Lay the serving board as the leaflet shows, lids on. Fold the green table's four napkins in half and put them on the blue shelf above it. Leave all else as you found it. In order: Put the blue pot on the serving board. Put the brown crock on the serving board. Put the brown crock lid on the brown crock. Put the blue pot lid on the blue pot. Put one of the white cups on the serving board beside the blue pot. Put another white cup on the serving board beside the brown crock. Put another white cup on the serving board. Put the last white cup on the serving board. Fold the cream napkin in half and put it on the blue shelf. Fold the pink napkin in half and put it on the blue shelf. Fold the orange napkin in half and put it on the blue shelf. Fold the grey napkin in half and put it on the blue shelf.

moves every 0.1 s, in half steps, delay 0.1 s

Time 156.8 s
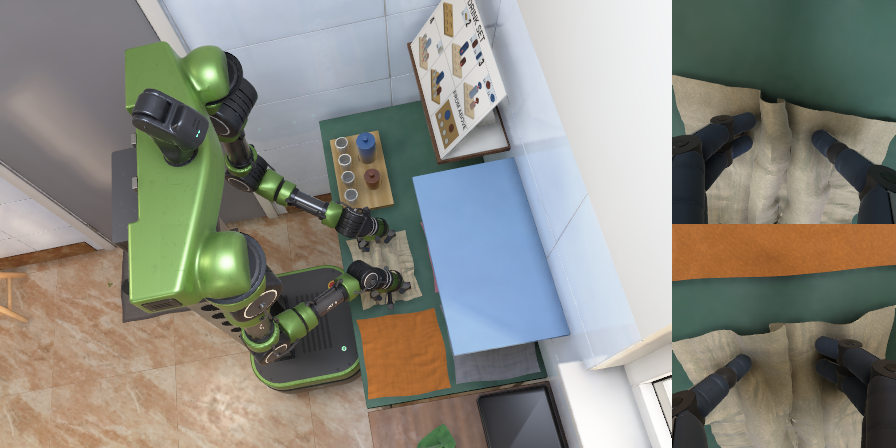C567 R486958376499600500401499487058t500461645i512536646m488536646e408870323 L476958419499600499597501525052t500534645i512467647m488463647e387869447

Rt500519496i500485498m500486498 Lm500499500
Rt500527493i500480496m500480496 Lt500508501i500498500m500498500
Rt500519495 L500506500t500497500i500503499m500503500
R504504499t500506500i500488499m500489499 Lt500491499i500507499m500507499
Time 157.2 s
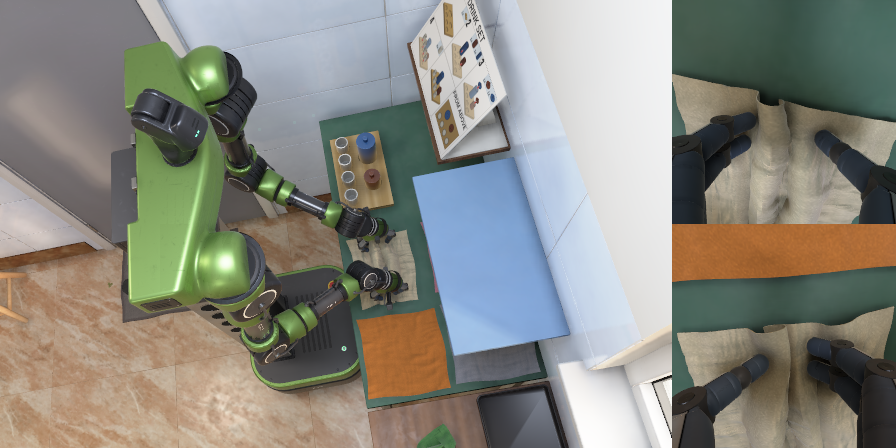C567 R485958376498600500401498487025t500482641i512525644m488524644e408870323 L476958419499600499597501525055t500537645i512467647m488463647e387869447

R504502501t500498503m500497501 L502508500t500486497i500511498m500511498
R502504500t500495504i500497502m500501502 Lt500488498i500508499m500508499
Rt500496503 L496508501t500492499
Rt500496502m500502501
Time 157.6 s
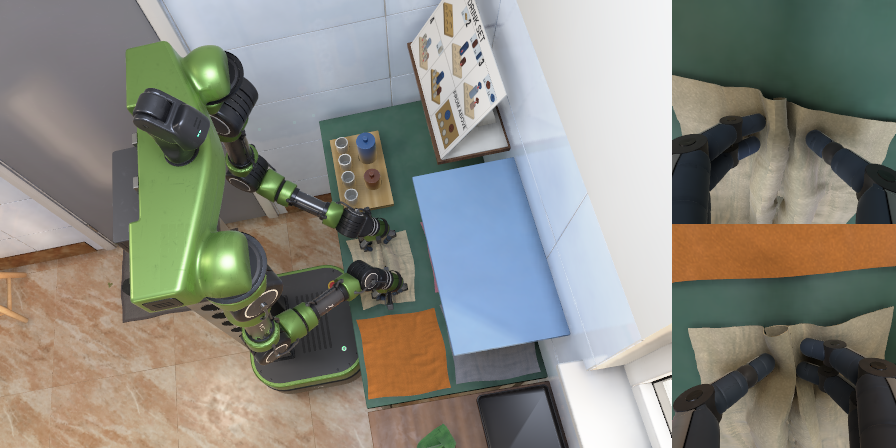C567 R486958376498600500401498487020t500483643i512523645m488518645e408870323 L477958419499600499597501525037t500528644i512476645m488472645e387870447

Ri500497501 Lt500498501i500501501
Rm500501501 L496508501t500499501i500500501m500500501
Rt500496502m500502501 L496510501t500500501i500499501m500499501
R502506500t500495502i500498501
L496510501
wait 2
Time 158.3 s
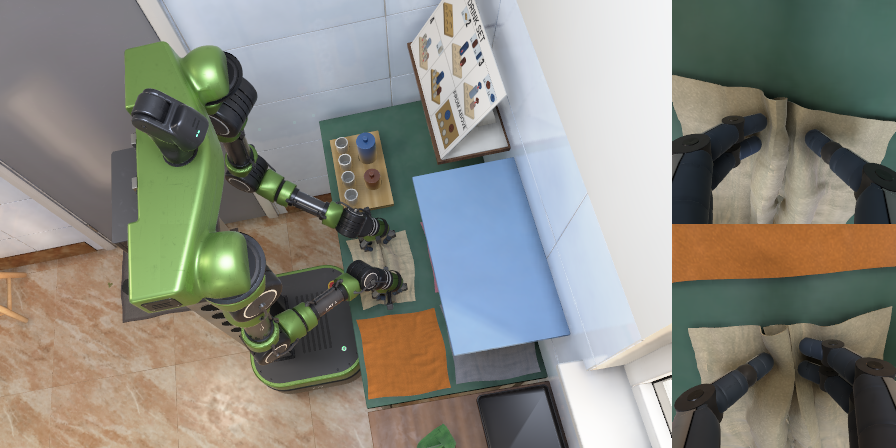C567 R486958376498600500401498487022t500482644i512522646m488520646e408869323 L477958419499600499597501525036t500528644i512476646m488472646e387870447

Rt500501500i500495500m500498500 Lt500496500i500502500m500502500
R500506500t500509497i500488497m500491498 L496508501t500487497i500509498m500509498
R500504500t500517492i500481494m500484495 Lt500478493i500516495m500516496
Rt500520490i500477492m500482493 L496506501t500474490i500519493m500518494
Rt500516493i500482494m500486495 L496504501t500480492i500516495m500516495
R500500500m500489496 Lt500488496i500512497m500512497
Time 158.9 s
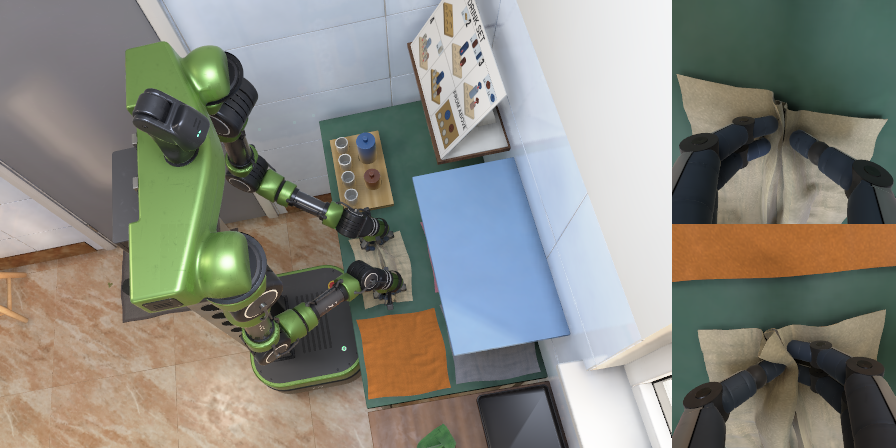C567 R486959376498600500401498487000t500494639i512509642m488508642e408870323 L477958419499600499597502525005t500509639i512489642m488485643e387870447

R498502500i500488496 L498502500m500509498
R498506500t500512494i500486495m500488495 L498504500t500490497i500512497m500509498
L498506500t500488496i500513496m500510497
Rt500513494 Lt500488494m500511496
